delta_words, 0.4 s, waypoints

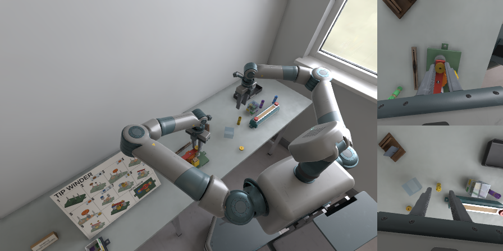R 330 905 911, 0 100 0, 78 0 63, 48. L 40 974 634, 0 100 0, 80 0 -60, 26. Base. Camera 1077, -1 77 63, 100 1 0

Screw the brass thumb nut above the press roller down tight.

R right 1 tipaway 0 L right 1 up 1 away 1 cw 61 close 26 B500500499
